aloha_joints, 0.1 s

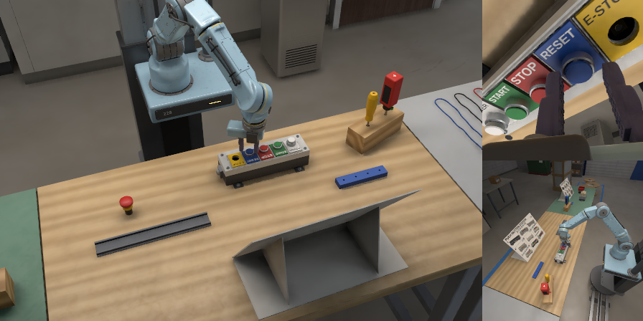R joints -3 40 16 89 -30 62 37, 607 133 96, 0 0 -100, -50 -87 0, 32. Torso joints 507. Base. Camera 1671 -256 1170, -67 22 -70, 33 95 -2
[-0.058, 0.699, 0.282, 1.560, -0.517, 1.077, 0.646, 0.45, 0.507, 0.000, 0.000, 0.000]

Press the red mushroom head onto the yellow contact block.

[-0.030, 0.669, 0.284, 1.544, -0.520, 1.130, 0.592, 0.45, 0.507, 0.000, 0.000, 0.000]
